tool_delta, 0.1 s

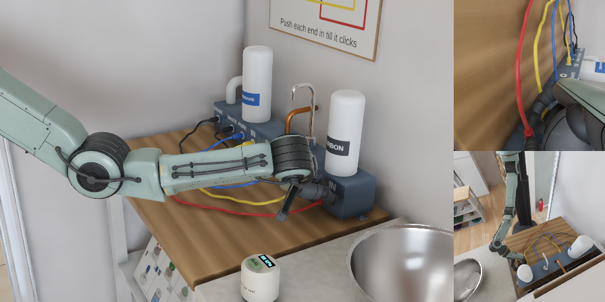R 216 567 984, 74 62 27, -46 17 87, 1, tips 17 42 128, 28 68 131, 8 54 76, -14 52 67. Base. Camera 1465, 0 41 91, 100 0 0

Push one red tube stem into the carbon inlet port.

R500500499501500500499t503508497i498492495m500500499r500501499 B500500500
